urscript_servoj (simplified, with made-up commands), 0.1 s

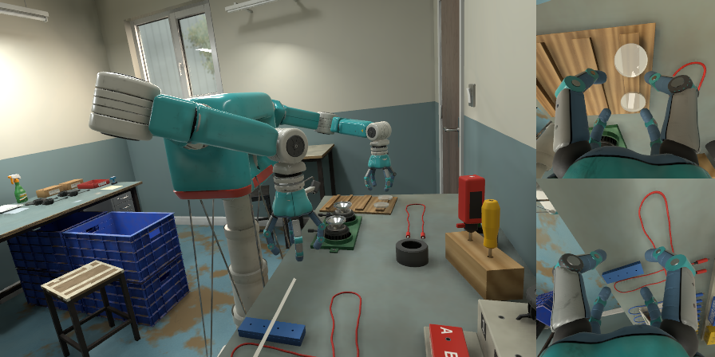R joints 53 98 -69 132 -94 70 -62, 305 -405 152, -1 -2 -100, 35 -94 1, 71, tips 0 -42 123, 42 0 123, 0 42 123, -42 0 123. L joints 55 52 -59 90 -106 85 75, 482 282 78, -2 -1 -100, 87 49 -3, 70, tips 0 42 123, 42 0 123, 0 -42 123, -42 0 123. Torso joints 514. Base. Camera 473 -1022 453, -31 92 -23, 95 29 -13
right: servoj([0.9241, 1.7142, -1.2042, 2.3047, -1.6391, 1.2130, -1.0817])
right: rq_move(112)
right: set_thumb([0.000, -0.042, 0.123])
right: set_index([0.042, 0.000, 0.123])
right: set_middle([0.000, 0.042, 0.123])
right: set_ring([-0.042, 0.000, 0.123])
left: servoj([0.9567, 0.9019, -1.0376, 1.5707, -1.8444, 1.4904, 1.3121])
left: rq_move(114)
left: set_thumb([0.000, 0.042, 0.123])
left: set_index([0.042, 0.000, 0.123])
left: set_middle([0.000, -0.042, 0.123])
left: set_ring([-0.042, 0.000, 0.123])
set_torso([0.514])
set_base([0.000, 0.000, 0.0000])

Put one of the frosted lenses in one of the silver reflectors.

right: servoj([0.9236, 1.7147, -1.2046, 2.3037, -1.6389, 1.2122, -1.0833])
left: servoj([0.9273, 0.9176, -1.0369, 1.4948, -1.8645, 1.4392, 1.2815])
left: rq_move(113)
